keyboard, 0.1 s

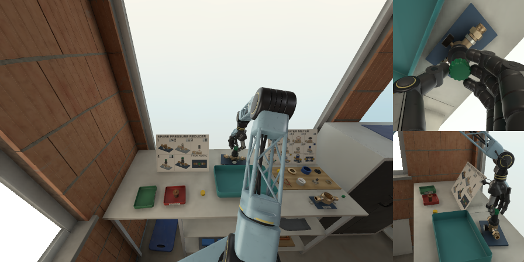R 328 698 823, 0 100 0, -49 0 87, 34, tips 0 -27 176, 30 20 176, 0 30 178, -30 21 177. Camera 858, 0 55 84, 100 0 0

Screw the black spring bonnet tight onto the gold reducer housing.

> e10 x15
